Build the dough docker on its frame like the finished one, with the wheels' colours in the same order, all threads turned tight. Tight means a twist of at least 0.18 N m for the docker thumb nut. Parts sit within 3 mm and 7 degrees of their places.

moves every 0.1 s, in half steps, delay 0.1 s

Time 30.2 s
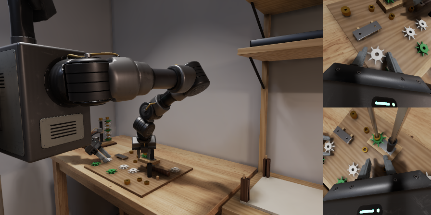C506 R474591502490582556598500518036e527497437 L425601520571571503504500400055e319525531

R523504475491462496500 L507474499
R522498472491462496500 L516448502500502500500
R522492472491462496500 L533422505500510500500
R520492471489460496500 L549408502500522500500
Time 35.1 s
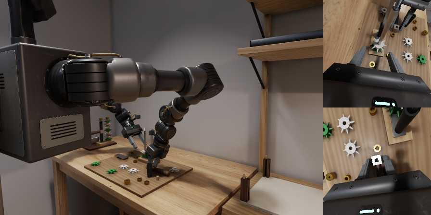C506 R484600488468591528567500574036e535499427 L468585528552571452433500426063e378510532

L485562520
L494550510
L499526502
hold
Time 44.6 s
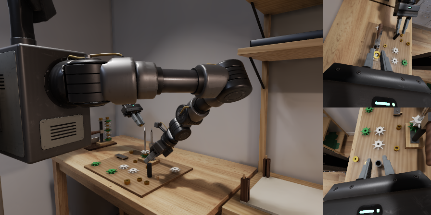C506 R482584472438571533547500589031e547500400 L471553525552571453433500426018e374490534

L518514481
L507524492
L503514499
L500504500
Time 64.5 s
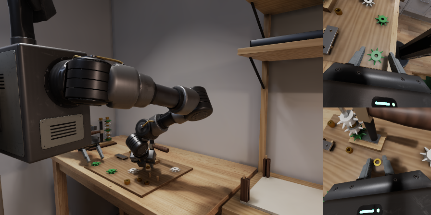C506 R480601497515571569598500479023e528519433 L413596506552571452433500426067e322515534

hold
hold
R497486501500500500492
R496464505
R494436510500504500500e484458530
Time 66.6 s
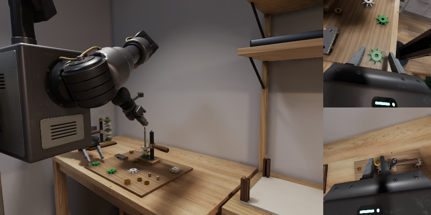C506 R476553522548571552574500433019e480464459 L413596506552571452433500426067e322514534

hold
hold
hold
hold
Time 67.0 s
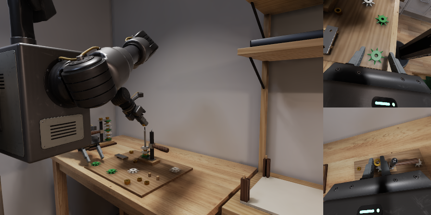C506 R476553522548571552574500433019e480464459 L413596506552571452433500426067e322514534

R501502503
R503506503
R503516503
R502524501
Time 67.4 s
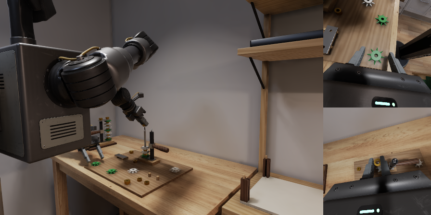C506 R476554522548571552574500433019e480465459 L413596506552571452433500426067e322514534

R502530501
R500532500
R500542500
R498558499
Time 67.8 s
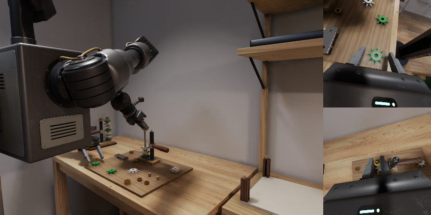C506 R476560522548571552574500433019e480469461 L413596506552571452433500426067e322514534

R500580500e503572519
R500592500e508588518
R501584498e506576513
R501560498502500501510e508562507
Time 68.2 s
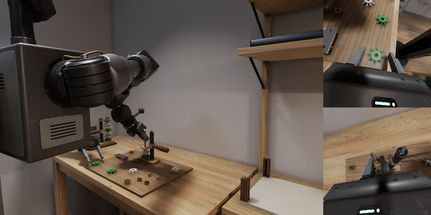C506 R476576522548571552574500433019e480482464 L413596506552571452433500426067e322514534

R500528500e510536502
R501510498500500500500
hold
hold
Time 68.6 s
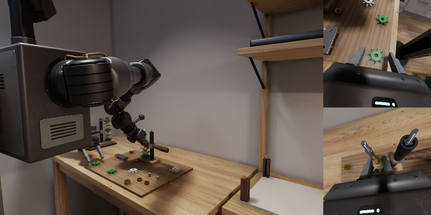C506 R476582522548571552574500433029e482490465 L413596506552571452433500426067e322514534

hold
R487486480 L501508498
R474474457499496502500 L501516496
R464462429493480506500 L501520496
R468462409485464511538 L501516498
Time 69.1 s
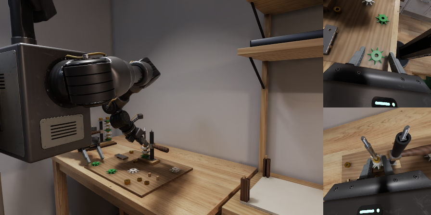C506 R474579518547571553575500433029e481488465 L413598506552571452433500426067e323515534

R483464392475448514500 L500512500
R504472387471438514500e639444422 L501510498500500500480
R529480391470434511500e665464396
R548488396468434511500
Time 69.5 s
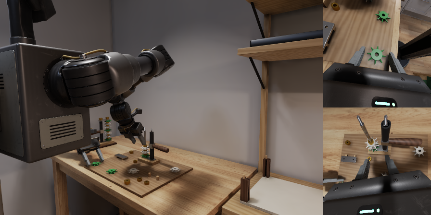C506 R470572499524581553592499460051e499477456 L413601506552570452433500426066e323516534

R568500411467434506500
R584512430466432504500
R596530455466432499500
R600546478467434495500e552524435
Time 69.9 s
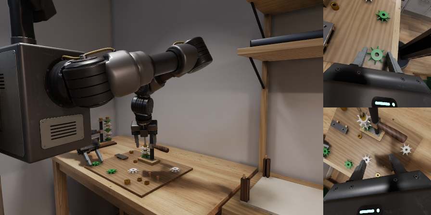C506 R482572481499592539600499504067e530477430 L413601506552570452433500426055e323517534

R596558502470434490500e510520491 L499500502
R589566521471434486500 L501496503
R581574530472434484500 L505476504
R571576533475440481500e456546571 L511450504
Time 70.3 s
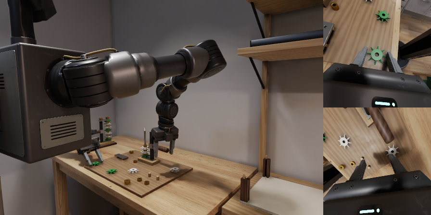C506 R501583480492598516588500548067e535482424 L413601506552571452433500426055e323517534

R552568525483452484500e461548560 L527424507
R533554515490468487500e470540542 L544410509
R515530506497484492500 L558404511
R506512502 L564406513
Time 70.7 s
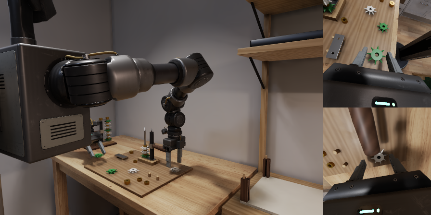C506 R512596485498600501567501574067e527491436 L418588507553570452433500426055e325510535

L570414513
R500500500500500500500 L575418517
L581424519
L587428520
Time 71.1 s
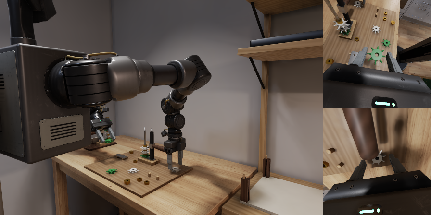C506 R513598485500600500565500576067e527492437 L432570510552571452432500426055e335501538

L591436521
L595438521e587458498
L597446522
L599454522
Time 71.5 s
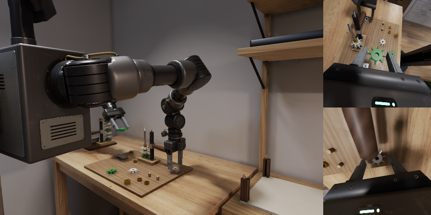C506 R513598485500600500565500576067e527492437 L449557514552570452432500426055e351494538

L601468523
L596482524
L575504517
L547520512
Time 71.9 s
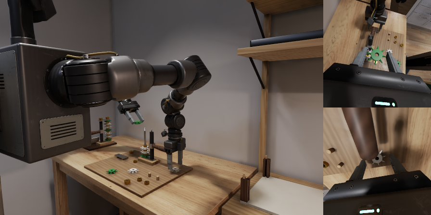C506 R513598485500600500565500576067e527492437 L469550518552570452432500426055e370489535

L521520506
L507510503
L502502501
hold
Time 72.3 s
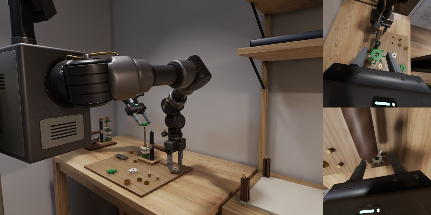C506 R513598485500600500565500576067e527492437 L476553520552570452432500426055e378491533

hold
L500500500
hold
hold
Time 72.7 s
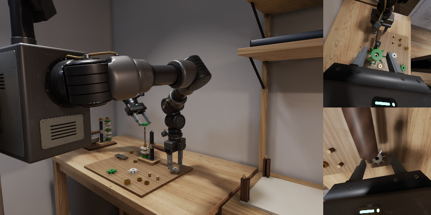C506 R513598485500600500565500576067e527492437 L476553520552570452433500426055e378491533

hold
L501502498
L501506496
L501516496
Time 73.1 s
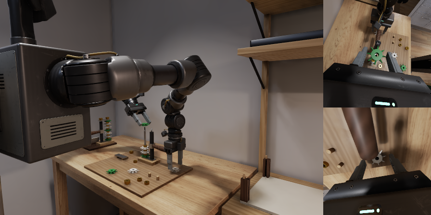C506 R513598485500600500565500576067e527492437 L476553520552570452433500426055e378491533

L501524498
L500530500
L498532499
L498538499
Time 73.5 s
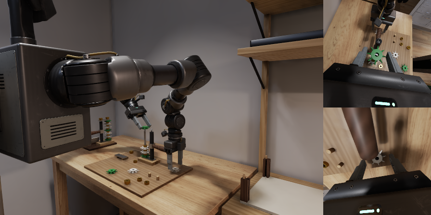C506 R513598485500600500565500576067e527492437 L476558520552570452433500426055e379493533

L500550500
L500570500
L500584500
L500576500
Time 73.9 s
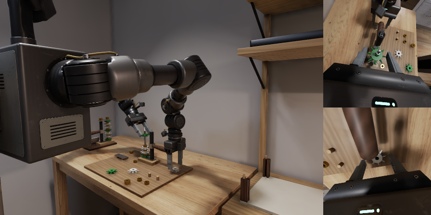C506 R513598485500600500565500576067e527492437 L476569520552570452432500426055e380499532

L500556500502500501510
L500528500502500501508
hold
hold
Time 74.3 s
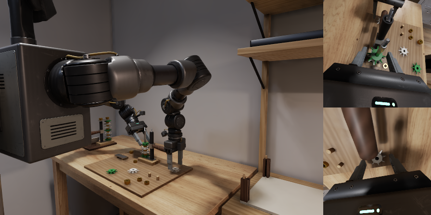C506 R513598485500600500565500576067e527492437 L476579520552571452432500426063e382506531

hold
hold
L485490511500498500500
L470482520500494500500
L462480524500482500500
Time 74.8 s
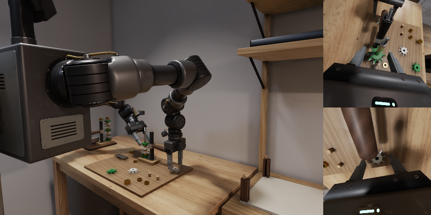C506 R513598485500600500565500576067e527492437 L475578521552571453433500426063e381506532

L467488517500470500500
L470494511500462500500
L471500508500460500500
L471504503500460500500
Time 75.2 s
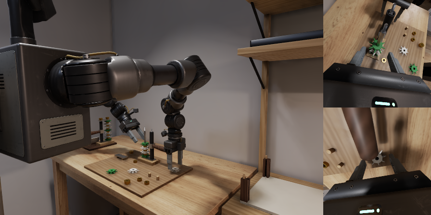C506 R513598485500600500565500576067e527492437 L468576524561571465450500414063e368506536

L473508498500462500469
L486514492499462497500
L499520487498462499500
L506524485500460500500
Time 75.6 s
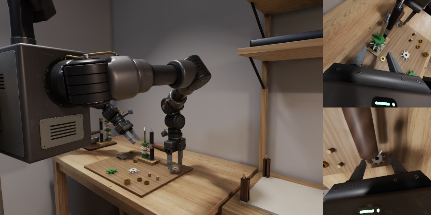C506 R513598485500600500565500576067e527492437 L464578524569571482475500403050e357510537

L507522483500460500500
L503524482500462500500
L500524483500462500500
L499526482500462500500
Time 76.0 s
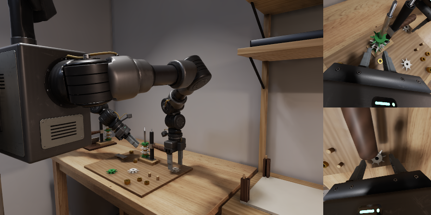C506 R513598485500600500565500576067e527492437 L465583520571571501501500400032e357516536

L498526484500460500500
L498528484502462501500
L495528485502460501500
L495528485500462500500
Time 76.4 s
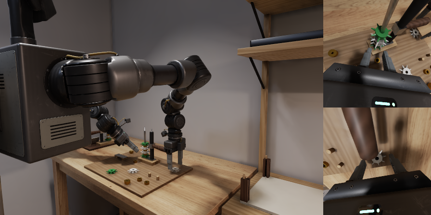C506 R513598485500600500565500576067e527492437 L464588517568571520528500404032e361522534

L496528490500462500500e543526483
L497532492500468500500e542526482
L496532494502474501500
L497522497
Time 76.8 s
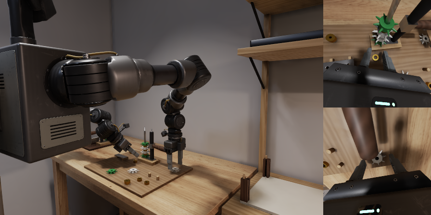C506 R513598485500600500565500576067e527492437 L464594515561571535550500413032e369528531

L498508499500494500500
L499500502
hold
hold
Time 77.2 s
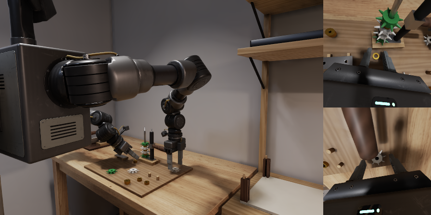C506 R513598485500600500565500576067e527492437 L463596515560571538554500416032e371531530

hold
L499510497
L499518497
L498522499
L500516500
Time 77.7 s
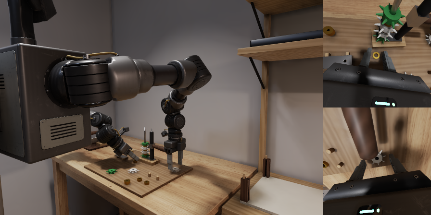C506 R513598485500600500565500576067e527492437 L463598515560571538554500416032e371532529

L500514500
L500508500
L500504500
hold
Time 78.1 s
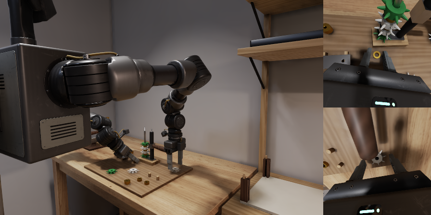C506 R513598485500600500565500576067e527492437 L463601515560571538554500416032e370533529

hold
L500498500500500500480
hold
hold
hold
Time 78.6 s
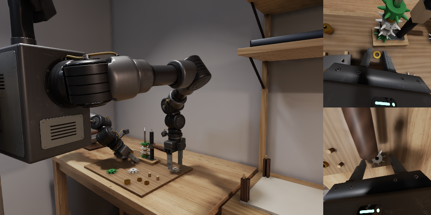C506 R513598485500600500565500576067e527492437 L463601515560571538554500416023e370533529

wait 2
L500496500500500500492
L500478500
L500454500
L502426501
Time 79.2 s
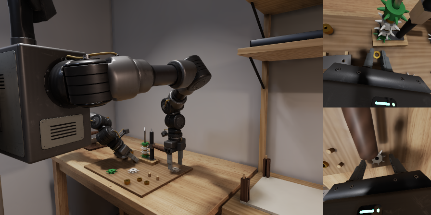C506 R513598485500600500565500576067e527492437 L463599515560571538554500416019e370532529

L504408501
L506398502
L507396503e541418506
L511396504e540404508
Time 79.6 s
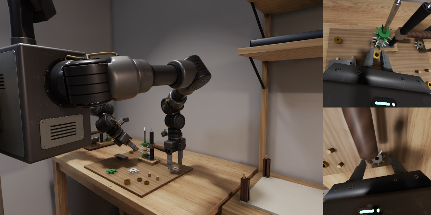C506 R513598485500600500565500576067e527492437 L464583515560571538554500416019e374524531

L515394506e538382502
L518396509e529364497
L524400514e524374494
L535418521
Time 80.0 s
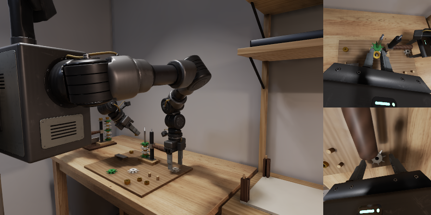C506 R513598485500600500565500576067e527491437 L467562517560571538554500416019e381502532

L544440524
L537480521
L524512514
L512524507
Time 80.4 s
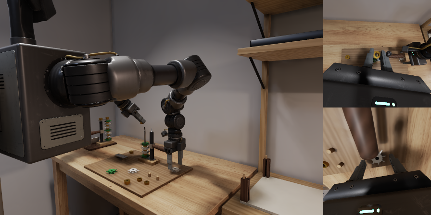C506 R513598485500600500565500576067e527492437 L474550521559571538554500416019e384490530

L506512502
hold
hold
hold
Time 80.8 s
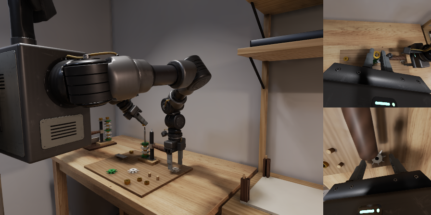C506 R513598485500600500565500576067e527492437 L476553522560571538554500416019e385493530

hold
hold
L502504501
L504508500
L504516500
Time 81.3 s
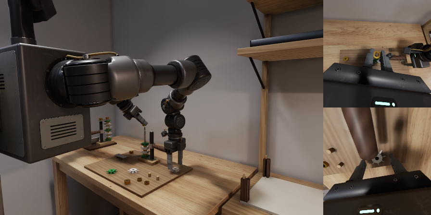C506 R513598485500600500565500576067e527492437 L476553522559571538554500416019e385493530

L503522499
L500526500
L497528501
L497534501
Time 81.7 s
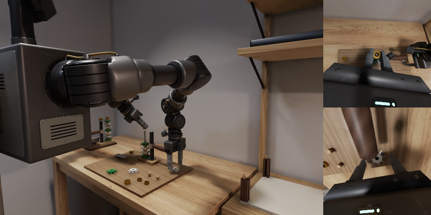C506 R513598485500600500565500576067e527492437 L476558522559571538554500416019e385496530

L500542500
L500558500
L500572500
L498568499
